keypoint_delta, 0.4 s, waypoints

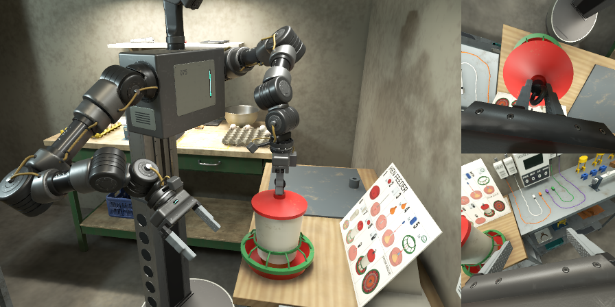R -71 466 651, 71 62 -33, -42 0 -91, 110. L 139 453 887, 0 100 0, 15 0 99, 25. Base. Camera 713, 0 36 93, 100 1 0

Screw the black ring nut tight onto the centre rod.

R500500500 L501500500502501522495500476 B500500500
